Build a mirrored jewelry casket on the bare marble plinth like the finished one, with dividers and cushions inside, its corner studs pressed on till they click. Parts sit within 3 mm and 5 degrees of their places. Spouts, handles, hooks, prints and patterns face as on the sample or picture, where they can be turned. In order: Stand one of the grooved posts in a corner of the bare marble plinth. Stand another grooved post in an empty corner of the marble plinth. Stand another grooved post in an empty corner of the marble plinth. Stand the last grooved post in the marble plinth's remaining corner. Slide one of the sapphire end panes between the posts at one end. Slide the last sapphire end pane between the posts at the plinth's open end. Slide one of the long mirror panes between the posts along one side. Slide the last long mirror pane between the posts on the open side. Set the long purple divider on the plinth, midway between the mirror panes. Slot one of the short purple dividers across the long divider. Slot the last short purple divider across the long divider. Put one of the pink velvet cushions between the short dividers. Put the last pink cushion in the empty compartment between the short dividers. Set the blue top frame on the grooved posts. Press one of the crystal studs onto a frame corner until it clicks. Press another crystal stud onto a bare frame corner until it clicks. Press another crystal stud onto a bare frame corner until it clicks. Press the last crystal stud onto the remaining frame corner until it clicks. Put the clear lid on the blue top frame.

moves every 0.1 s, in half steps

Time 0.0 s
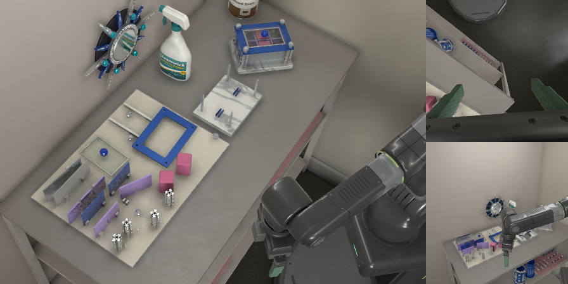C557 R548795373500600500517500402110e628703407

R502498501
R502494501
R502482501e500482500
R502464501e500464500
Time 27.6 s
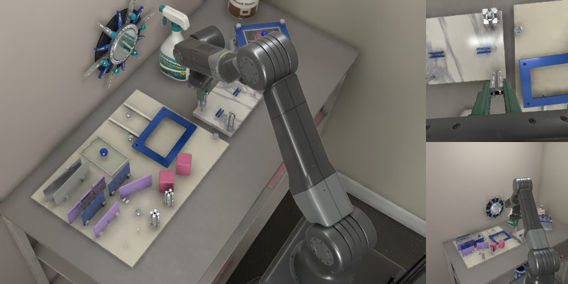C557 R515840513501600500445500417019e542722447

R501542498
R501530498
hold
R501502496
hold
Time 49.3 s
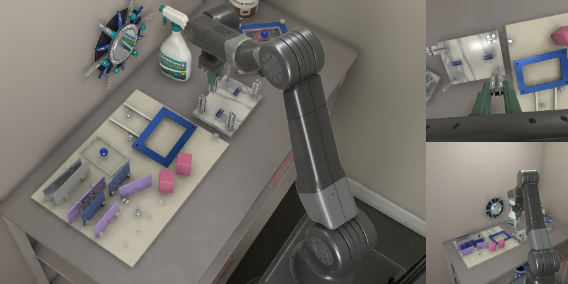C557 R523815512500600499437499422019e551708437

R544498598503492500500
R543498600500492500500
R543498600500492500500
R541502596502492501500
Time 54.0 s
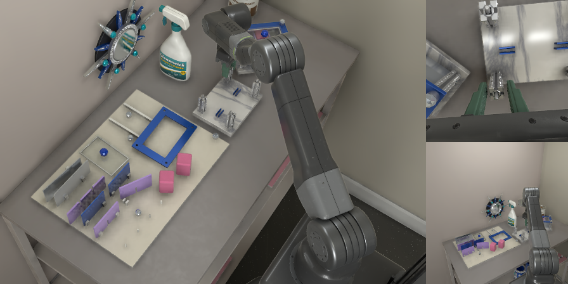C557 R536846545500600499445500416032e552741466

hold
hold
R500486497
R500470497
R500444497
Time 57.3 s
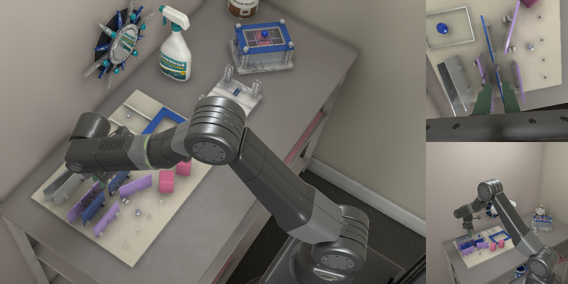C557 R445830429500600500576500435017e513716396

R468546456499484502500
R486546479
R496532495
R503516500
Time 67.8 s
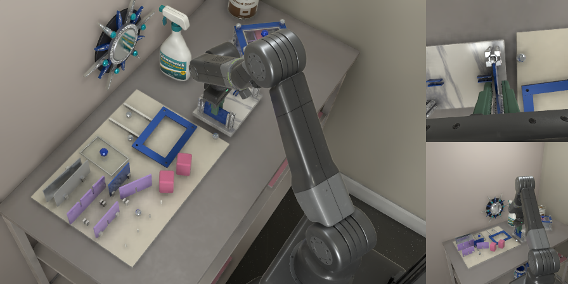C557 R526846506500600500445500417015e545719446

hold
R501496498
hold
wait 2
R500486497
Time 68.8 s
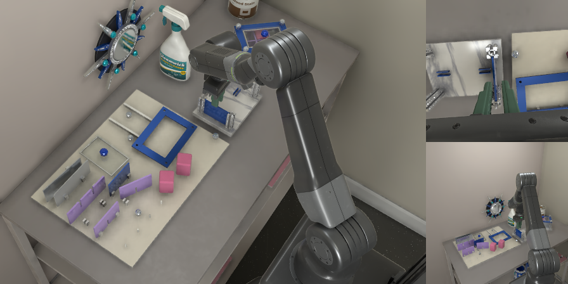C557 R524833504500600500448500415015e548713441

R451462456500468500500
R440484447500462500500
R441494446500462500500
R441498446500460500500
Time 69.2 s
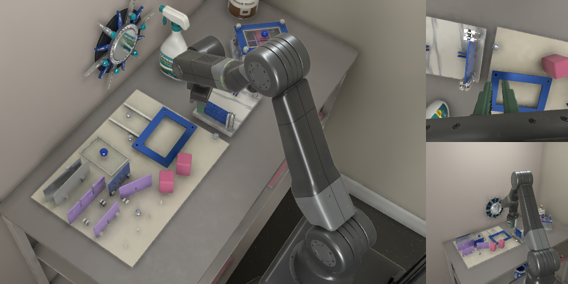C557 R512830494500600500474500404015e544709433

R441498446500460500500
R440498447500462500500
R440500447500462500500
R440500447499460502500
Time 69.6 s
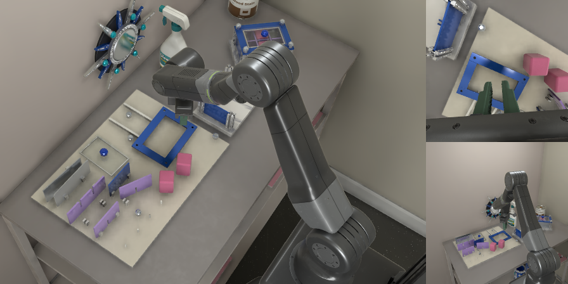C557 R499830482501600500503500400015e538709427

R441498446499460502500
R441498448502462501500
R440498447502462501500
R440500447499462502500
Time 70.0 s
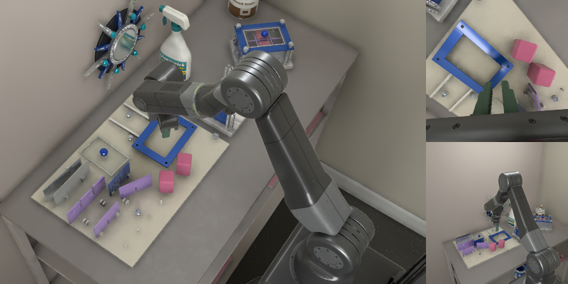C557 R486830471500600500531500405015e532709420

R440498447499460502500
R441498448500460500500
R442498447500462500500
R442500447500462500500
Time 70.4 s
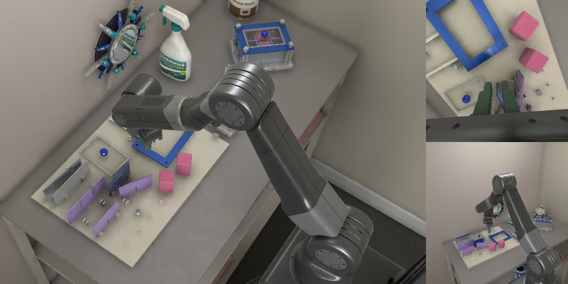C557 R473830460500600500557500418015e526711414

R442500447499460502500
R440498447499460502500
R443500450500462500500
R452522457500468500500
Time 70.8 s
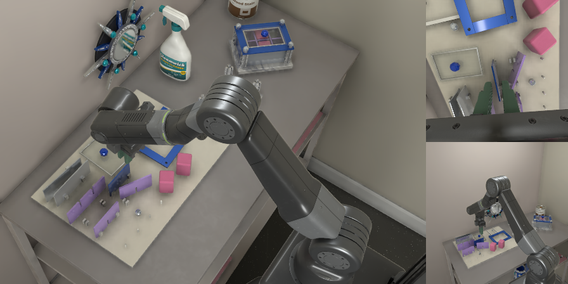C557 R460831449500600500578500438015e520713408

R464544468499476502500
R480544483499488502500
R495534494
R501516498
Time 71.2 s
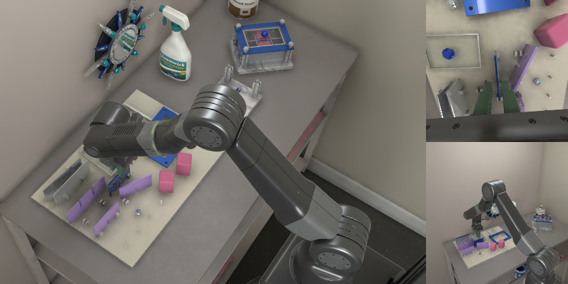C557 R456839446500600499583500444015e514719407

R503504500
hold
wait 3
R504498501
hold
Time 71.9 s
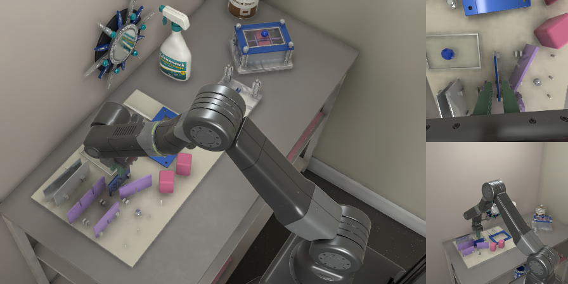C557 R456839446500600499583500444015e514719407

hold
hold
R502508501
R504518501500498500500
R504528501
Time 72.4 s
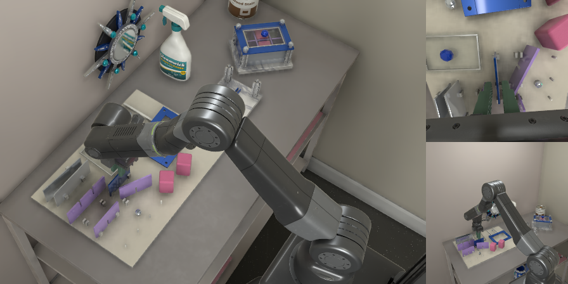C557 R457841446500600499583500445015e513720407

R503534500
R501532498
R501522498
R503510500
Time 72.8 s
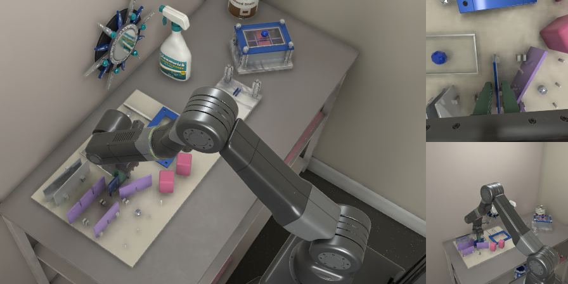C557 R457848446500600499583500445015e510723408

hold
hold
R500498500500500500485
hold
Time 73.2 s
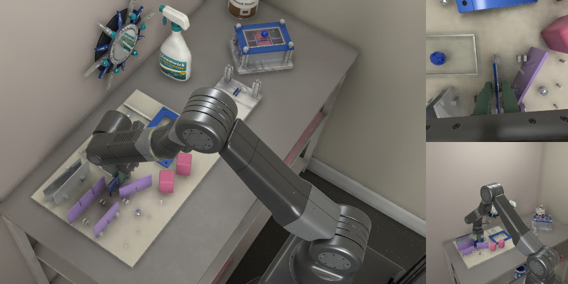C557 R457848446500600499583500445015e510724409

hold
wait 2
R503498500
hold
hold
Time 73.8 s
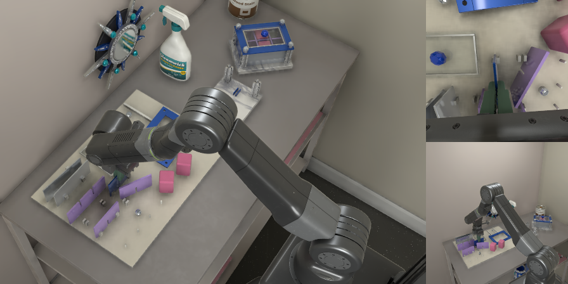C557 R457848446500600499583500445002e510724409

R503486500
R503468500
R504440501
R508416503500502500500
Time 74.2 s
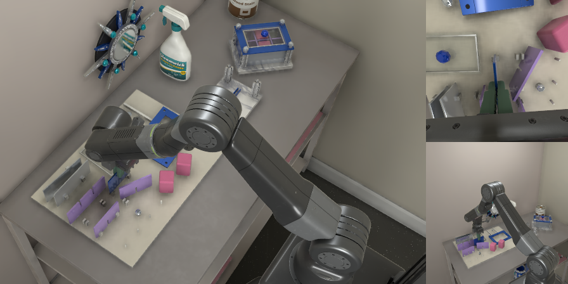C557 R457842446500600499583500445002e513720408

R514398511500506500500
R523396522500512500500
R540408540500520500500
R556426555499528502500
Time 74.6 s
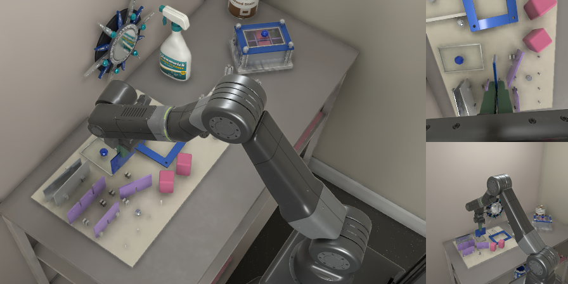C557 R462821451500600500578500438002e524709407

R571454566499532502500
R579478574499536502500
R581492578499540502500
R581498578499540502500
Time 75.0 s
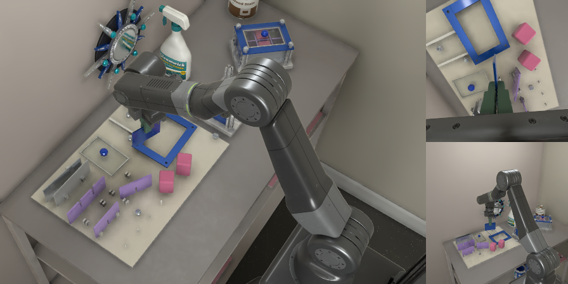C557 R477815467498600498559500419002e534705413

R581498578499538502500
R582498577500538500500
R582498577500540500500
R581500576499540502500
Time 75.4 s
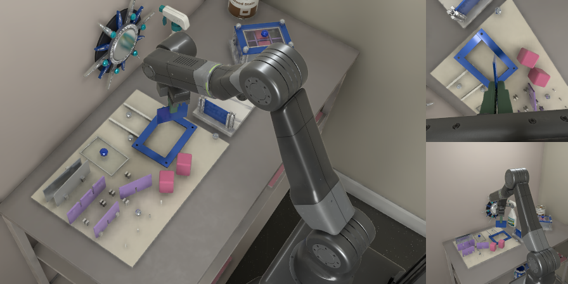C557 R494815484497600498533500406002e541704422

R580500577500540503500
R581498578502538501500
R581498578502538501500
R581498576500540503500
